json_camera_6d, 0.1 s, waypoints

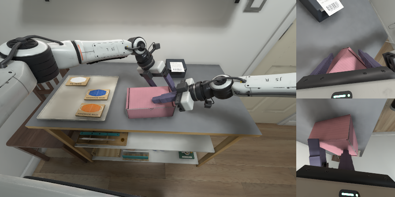R 33 7 531, -77 17 61, -34 71 -62, 0. L 85 -46 612, 50 58 64, 72 13 -68, 105. Base. Camera 500, 0 -65 -76
{"right": {"position": [0.033, 0.007, 0.531], "rotation": [0.537, 0.687, 0.489, -0.341, 0.707, -0.619], "gripper": 0.000}, "left": {"position": [0.085, -0.046, 0.612], "rotation": [0.478, -0.805, 0.352, 0.721, 0.131, -0.681], "gripper": 0.105}, "base": [0.000, 0.000, 0.000]}

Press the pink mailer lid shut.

{"right": {"position": [0.033, 0.008, 0.532], "rotation": [0.541, 0.680, 0.495, -0.333, 0.713, -0.616], "gripper": 0.000}, "left": {"position": [0.085, -0.047, 0.611], "rotation": [0.472, -0.807, 0.356, 0.724, 0.123, -0.679], "gripper": 0.105}, "base": [0.000, 0.000, 0.000]}
